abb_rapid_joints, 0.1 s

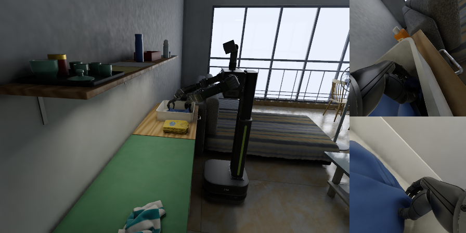R joints 58 42 -78 71 46 -41 41, 635 -268 825, 0 0 -100, 100 5 0, 33, tips 13 16 104, 18 62 106, 3 62 105, -10 62 102, -23 64 92. L joints 58 -17 -92 54 58 -42 3, 434 -267 823, 0 1 -100, -30 95 0, 33, tips 13 -17 104, 18 -62 105, 4 -62 106, -10 -62 102, -23 -64 91. Torso joints 766. Base. Camera 293 1792 1500, 13 -93 -35, -99 -15 2
T_ROB_R: MoveAbsJ [57.6,41.9,-78.0,70.8,46.2,-41.3,40.6], vmax, fine, tool0;
T_ROB_R: g_MoveTo 33.3;
T_ROB_R: Set_thumb [13.0,16.5,104.5];
T_ROB_R: Set_index [17.9,62.2,105.6];
T_ROB_R: Set_middle [3.1,62.4,105.4];
T_ROB_R: Set_ring [-10.5,62.4,101.8];
T_ROB_R: Set_little [-23.2,64.2,91.9];
T_ROB_L: MoveAbsJ [58.0,-16.5,-91.8,54.1,58.3,-41.8,2.8], vmax, fine, tool0;
T_ROB_L: g_MoveTo 32.8;
T_ROB_L: Set_thumb [12.9,-16.6,104.2];
T_ROB_L: Set_index [17.6,-62.2,105.1];
T_ROB_L: Set_middle [3.5,-61.9,105.6];
T_ROB_L: Set_ring [-10.3,-62.5,102.2];
T_ROB_L: Set_little [-23.2,-64.4,91.4];
Set_torso [766.0];
Set_base [0.0,0.0,0.0];

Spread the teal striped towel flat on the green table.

T_ROB_R: MoveAbsJ [58.2,42.5,-77.8,72.1,46.4,-42.4,40.7], vmax, fine, tool0;
T_ROB_R: g_MoveTo 33.2;
T_ROB_R: Set_thumb [12.8,15.7,104.7];
T_ROB_R: Set_middle [3.2,62.4,105.5];
T_ROB_R: Set_ring [-10.4,62.4,101.8];
T_ROB_R: Set_little [-23.3,64.4,92.1];
T_ROB_L: MoveAbsJ [58.7,-15.9,-91.5,56.0,58.0,-42.8,3.9], vmax, fine, tool0;
T_ROB_L: g_MoveTo 33.2;
T_ROB_L: Set_thumb [12.8,-16.6,104.1];
T_ROB_L: Set_index [17.5,-62.1,105.2];
T_ROB_L: Set_middle [3.5,-61.7,105.5];
T_ROB_L: Set_little [-23.7,-63.8,91.8];
